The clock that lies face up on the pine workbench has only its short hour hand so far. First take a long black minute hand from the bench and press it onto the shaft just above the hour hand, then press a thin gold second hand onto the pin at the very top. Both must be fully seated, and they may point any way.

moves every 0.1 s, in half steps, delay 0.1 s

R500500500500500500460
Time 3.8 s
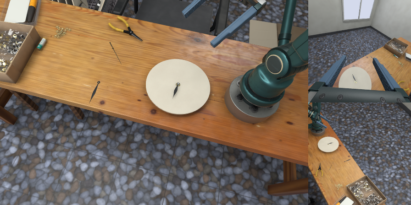C563 R523580335427549451441491580080

R489508499499504499460
R469522501499512496460
R442542501499524493473
R421558501499534490500
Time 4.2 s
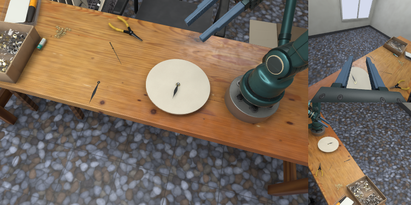C563 R520582335426549454444493582024

R405570502499540487500
R398574503498544486500
R395578503498544486500
R395578503498546486500
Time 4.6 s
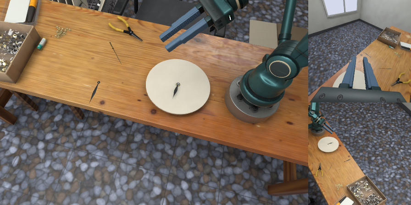C563 R505593335422554470462497592020

R396580504499546487500
R396578504501546486500
R396580504499546484500
R396580504498546486500
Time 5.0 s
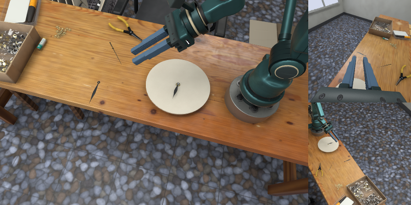C563 R487606336421560489486500599020

R396580504499546487500
R396578504499544487500
R399578501499542487500
R405576502498540486500
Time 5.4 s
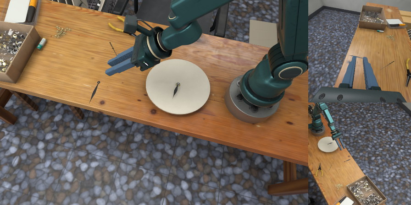C563 R470619336426566509512500599020

R419576500498532489500
R436574501
R452570500
R463564501
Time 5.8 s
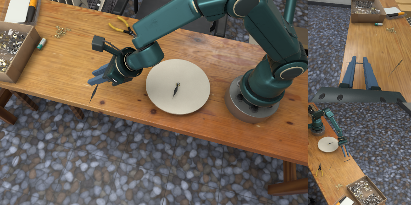C563 R457632336432571520528500596020

R474548501
hold
hold
R497502500
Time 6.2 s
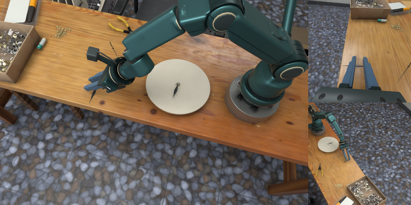C563 R453639336432571520529500596020

hold
hold
R503512500
R506524500
R506528500
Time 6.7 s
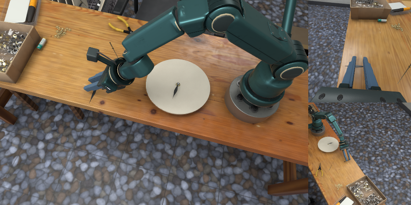C563 R453640336432571520529500596020

R504524499
R507514496
R510506491
R515506487
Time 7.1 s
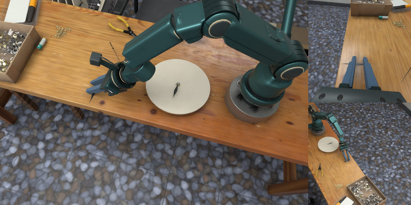C563 R454643336432570520529500596020

R518506484
R521506484
R521506484
R521506484
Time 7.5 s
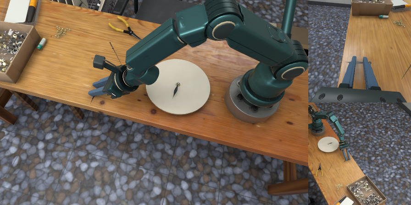C563 R456643334432570521529500596020

R519506486
R519506486
R521506484
R521506484
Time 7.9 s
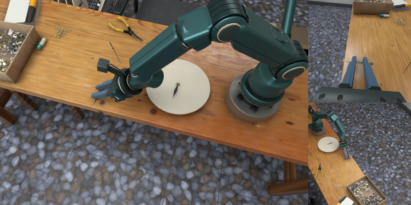C563 R458643332431570521529500596020

R521506484
R519506486
R521506484
R524506484
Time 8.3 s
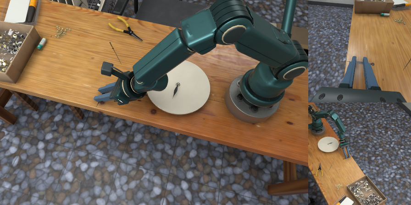C563 R461643329431570521529500596020

R522506486
R521506484
R519506486
hold
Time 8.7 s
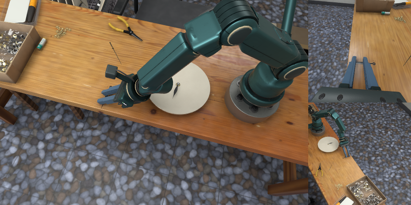C563 R464643327432570521529500596020

R512506492
hold
hold
hold
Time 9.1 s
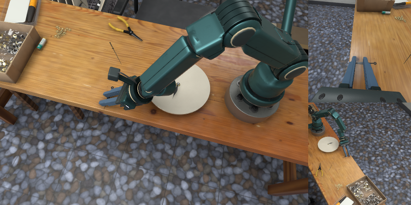C563 R465643326431570521529500596020

R500498503499502496500
R495492507500506497500
R494492514499516499500
R493492519500528500500
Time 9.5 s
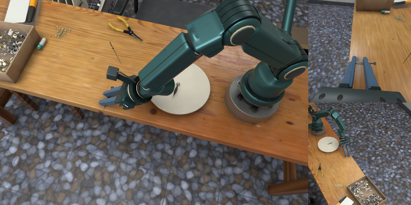C563 R464643327433570522531500595020

R497498524500540500500
R500500527500544500500
R500502524499542499500
R502502520499536499500
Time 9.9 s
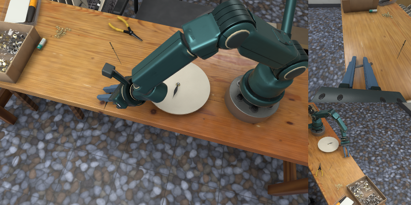C563 R464642331439570536550500586020

R501508513500524500500
R503512506500512500500
R504510499
R509506492
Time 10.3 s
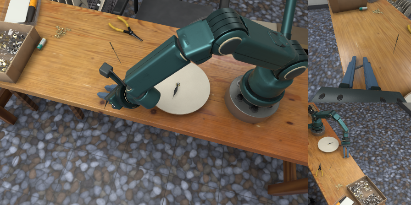C563 R464643333444571543561500579020

R513506488
R518506484
R518506481
R519506483
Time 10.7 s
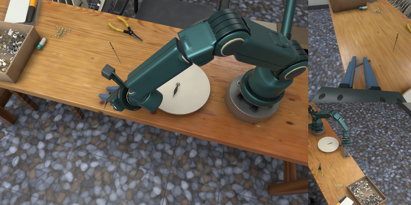C563 R466643331444571543561500579020

R517506483
R518506484
R519506483
R519506483
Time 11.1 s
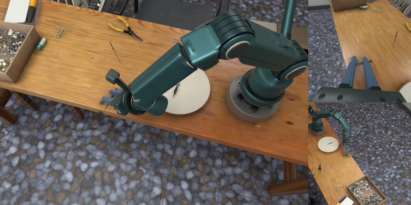C563 R468643329444570544561500579020

R519506483
R519506483
R519506483
R516506485
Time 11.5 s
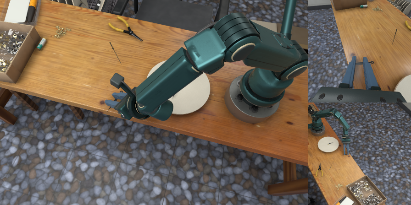C563 R471643326443570544561500579020

R515506487
hold
hold
hold
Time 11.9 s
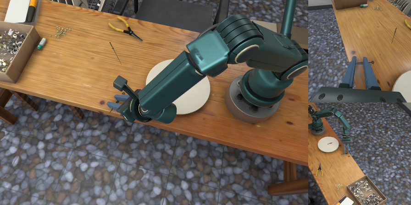C563 R472643325443570544562500579020

hold
hold
hold
hold
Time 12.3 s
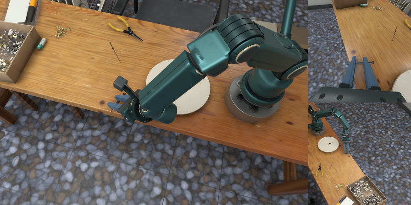C563 R472643325444570544561500579020

R508506500499502499500
R516506499
R521506500499504499500
R523506498499504499500
R523506496
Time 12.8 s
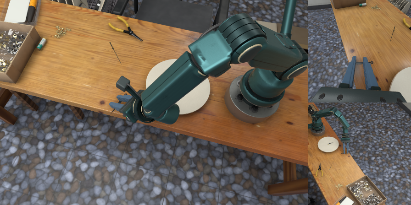C563 R474643325444570545563500578020

R520506493
R522506488
R521506487
R519506486
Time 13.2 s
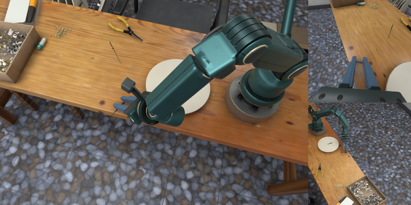C563 R477643324445570545563500577020

R519506486
R519506486
R521506484
R521506484
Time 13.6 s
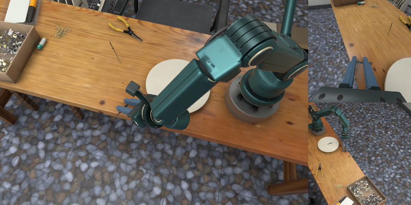C563 R480643321445570545563500577020

R519506486
R521506484
R519506483
R521506484
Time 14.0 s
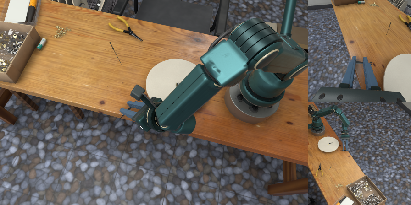C563 R482643319444569546563500577020

R519506486
R515506490
hold
hold
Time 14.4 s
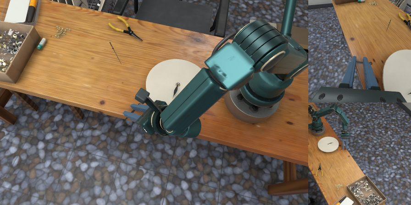C563 R485643317445570545564500577020

hold
R506506495
R507504493
R506502495
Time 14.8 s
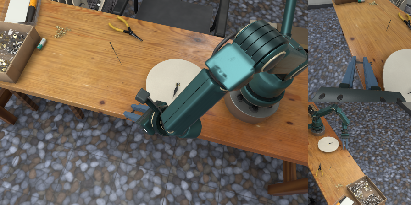C563 R485643317445570545564500577020

R503500500
R500492503
R497486503
R497486503500496497500
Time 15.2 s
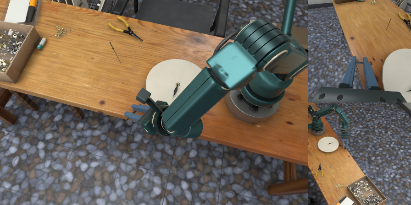C563 R486643317445570545563500577020

R497490500499490496500
R496496498498480491500
R496498496496472487500
R496498496495464486500
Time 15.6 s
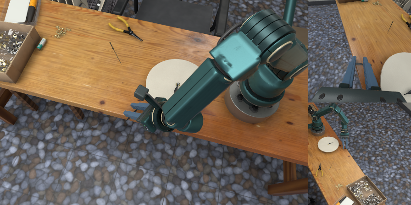C563 R485641317444573541558499581020

R497498494495458486500
R496498493494456487500
R498498491495454488500
R498498491495454491500
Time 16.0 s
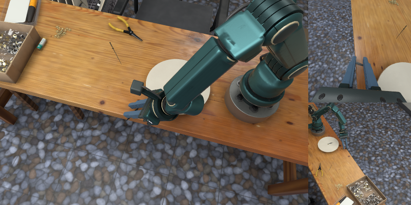C563 R484641316443578525537497593020

R498498491495454491500
R496498493495454494500
R496496493496454496500
R496498493495452497500
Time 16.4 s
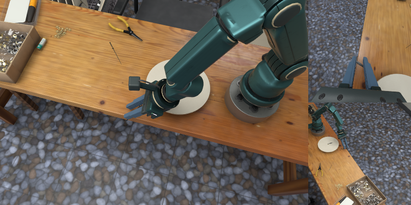C563 R484640315442581508511499599020

R499498493494452500500
R499500493494452500500
R498500491494454503500
R498500491494454505500
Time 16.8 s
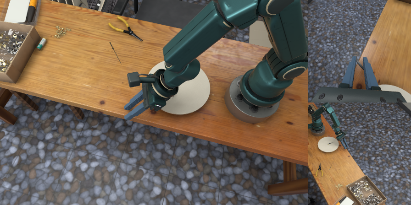C563 R484640313443582489484502599020

R499500493494454508500
R499500493492454509500
R499502493494454511500
R499502493492454512500
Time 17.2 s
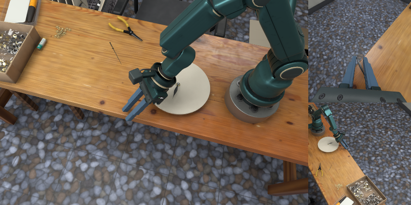C563 R483640312445579471459504591020

R499502493491456514500
R500500494491456516500
R502500493490458519500
R500502494490460519500
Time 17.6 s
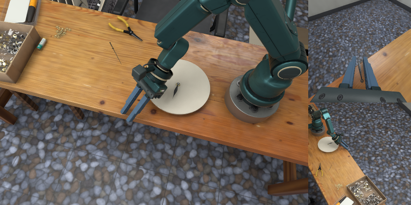C563 R483641311449573454436504577020

R500502494492466518500
R500500497494474514500
R501500499497484508500
R500500500498492504500
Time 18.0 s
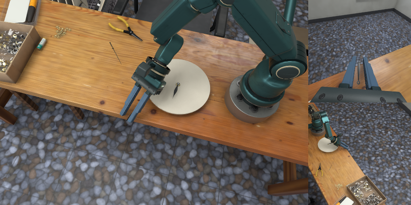C563 R483641310452565441423501564020

hold
hold
hold
R500506497500500500492
R499514496
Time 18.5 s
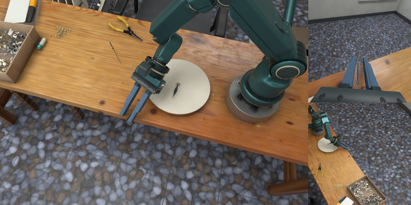C563 R483641310453565440421500562020

R499518496500498500500
R499516499
hold
hold
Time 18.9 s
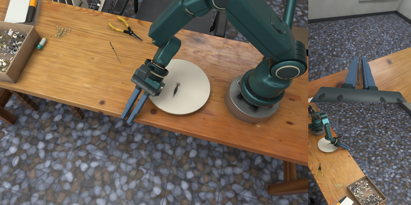C563 R483644310453565440421500561012

hold
hold
R500500500500500500494
hold
hold
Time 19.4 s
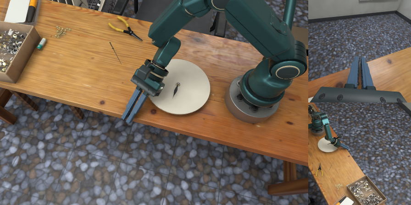C563 R483644310453565440421500561004

hold
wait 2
R500486500
R500472500
R501460499
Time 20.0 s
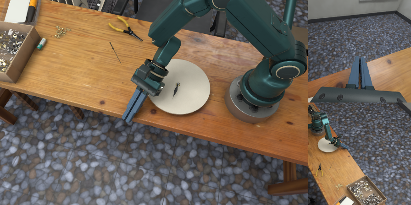C563 R483643310453565440421500561004

R504456502
R521454511
R537454523500502500500
R562464539500506500500
